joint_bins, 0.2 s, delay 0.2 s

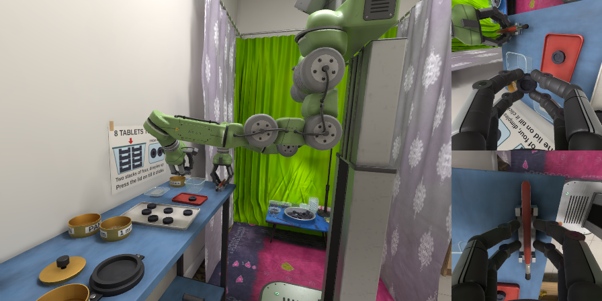R joints -16 -22 62 69 53 -137 -116, 444 -79 29, 1 0 -100, -100 -8 -1, 18, tips 18 -17 146, 18 17 146, -18 17 146, -18 -17 146. L joints 13 -6 84 20 93 -132 -45, 532 140 136, 0 -70 -71, 0 71 -70, 9, tips 18 13 146, 18 -12 146, -18 -12 146, -18 12 146. Torso joints 692. Base. Camera 155 894 338, 27 -95 -15, -96 -27 3

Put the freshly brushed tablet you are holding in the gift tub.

129 125 138 126 135 119 134 45 128 128 128 128 128 128 128 128 128 128 128 128 116 124 131 136 109 134 134 0 128 128 128 128 128 128 128 128 128 128 128 128 128 128 128 128
